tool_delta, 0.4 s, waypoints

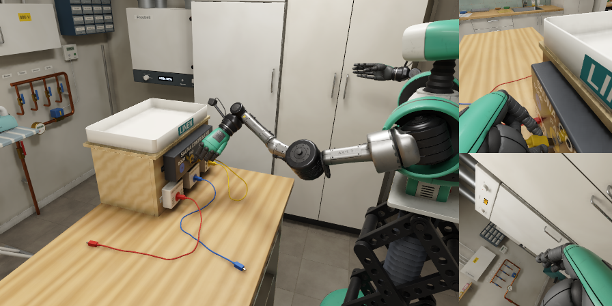R 600 258 1470, -100 2 -2, -2 2 100, 96, tips 15 -12 123, 21 106 124, 4 106 125, -13 107 122, -28 104 102. L -108 503 1021, -53 83 17, 34 2 94, 4, tips 14 -32 124, 16 -57 125, 7 -45 62, -10 -43 56, -22 -42 51. Base. Camera 1540, 1 43 91, 100 -1 0

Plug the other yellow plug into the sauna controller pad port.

R500500500500501500500 L492499494500502500496t502486496i503515495m500500500r500500500l500500500 B500500500
